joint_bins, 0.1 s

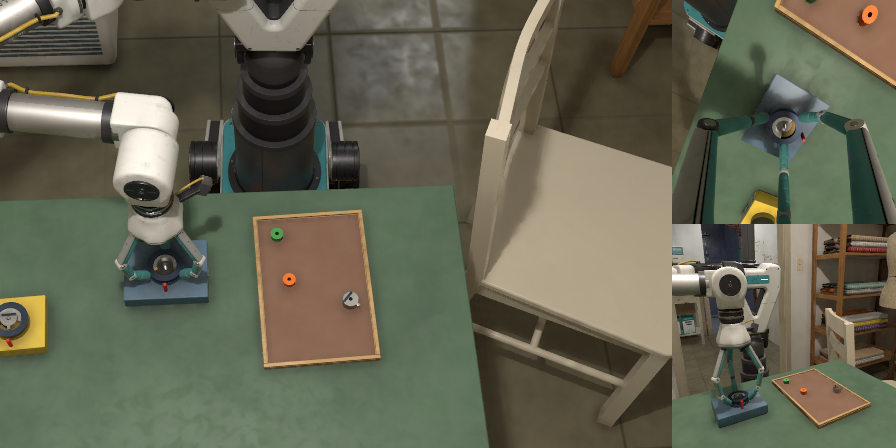R joints 99 58 -92 142 90 -89 82, 428 -174 47, 1 0 -100, 100 4 1, 51, tips 0 -32 199, 27 15 199, -28 16 199. Torso joints 252. Camera 1137 -8 1550, -46 6 -89, 3 100 5

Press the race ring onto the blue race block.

127 128 128 128 127 128 128 49 128 138 123 115 121 120 140 121 121 128
